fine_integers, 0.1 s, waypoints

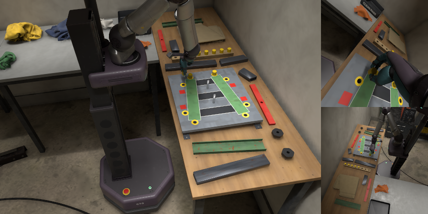R 358 86 948, 0 0 -100, 4 100 0, 17, tips 15 31 124, 24 63 125, 6 63 125, -10 42 56, -22 42 51. Base. Camera 104 -1042 1804, 7 71 -70, 99 -15 -6
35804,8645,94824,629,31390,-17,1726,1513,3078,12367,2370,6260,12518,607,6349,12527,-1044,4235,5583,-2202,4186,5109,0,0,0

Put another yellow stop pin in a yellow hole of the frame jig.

34981,6431,93170,855,31439,28,240,1634,4544,11890,2244,5497,12294,583,5483,12203,-1065,4261,5548,-2144,4125,5190,-10,-35,-2
